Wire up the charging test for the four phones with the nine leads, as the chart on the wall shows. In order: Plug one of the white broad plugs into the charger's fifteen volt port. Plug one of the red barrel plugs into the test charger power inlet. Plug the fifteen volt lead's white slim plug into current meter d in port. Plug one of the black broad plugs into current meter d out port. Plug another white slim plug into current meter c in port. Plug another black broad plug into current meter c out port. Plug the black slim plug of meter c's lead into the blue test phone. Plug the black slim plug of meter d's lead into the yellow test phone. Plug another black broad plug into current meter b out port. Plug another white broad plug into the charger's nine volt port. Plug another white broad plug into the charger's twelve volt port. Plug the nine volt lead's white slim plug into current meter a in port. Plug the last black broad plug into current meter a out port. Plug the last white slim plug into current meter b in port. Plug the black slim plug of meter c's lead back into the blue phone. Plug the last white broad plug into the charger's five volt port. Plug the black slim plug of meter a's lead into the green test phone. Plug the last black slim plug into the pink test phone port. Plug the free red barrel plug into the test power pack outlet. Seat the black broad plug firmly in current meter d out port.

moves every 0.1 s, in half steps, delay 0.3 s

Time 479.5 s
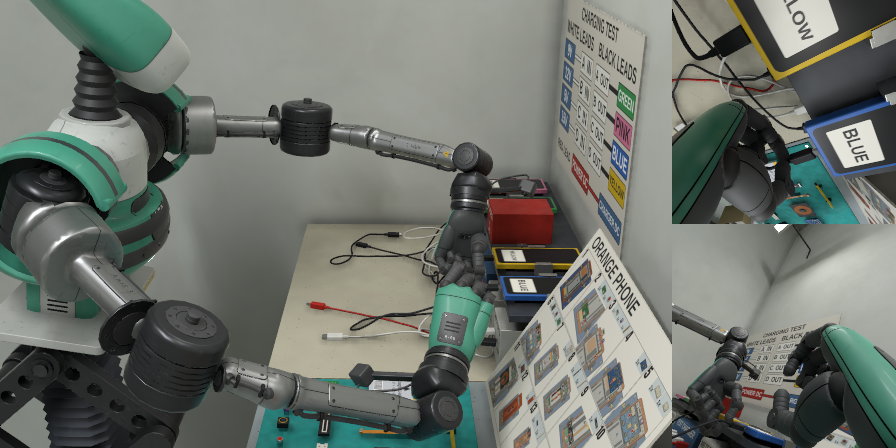C521 R541635516531518593515402514006t517531606i518563607m506543574r490540566l479539560e454618448 L553651551500543410522412458000t515462607i519448609m507455563r490457556l478458551e485602625

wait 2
L510500506
L512500508
L515500507
L516500506
L516500506
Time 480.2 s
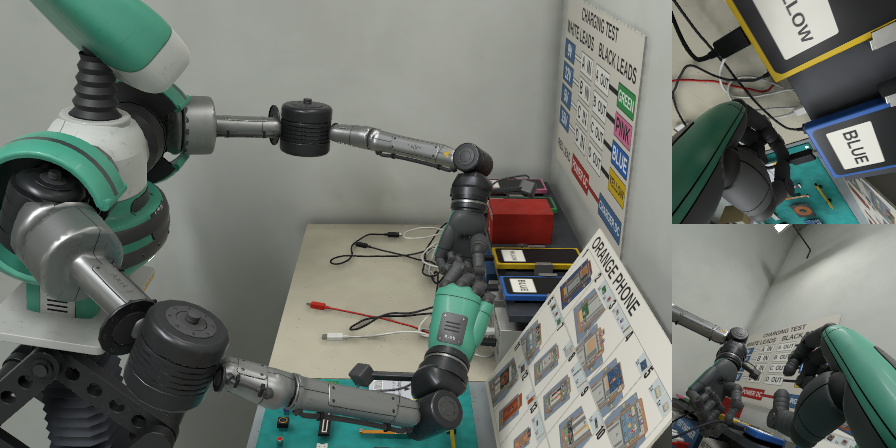C521 R541635517531518593515402514006t517531606i518563607m506543574r490540566l479539560e454618448 L553651551500543410522412458000t514461607i519448609m507455563r490457556l478458551e485602625

L517498504
L517498504
L519498503
L516498503498498499500
hold
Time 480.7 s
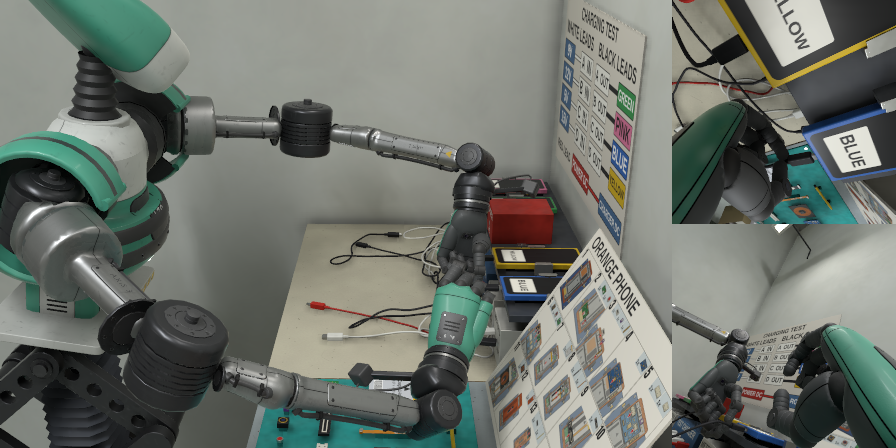C521 R541635517531518593515402514006t517531606i518563607m506543574r490540566l479539560e454618448 L554651552500543410522412458000t512461607i519448609m507455563r490457556l478458551e485602624

L506498500
L498498499
L497498497
hold
hold
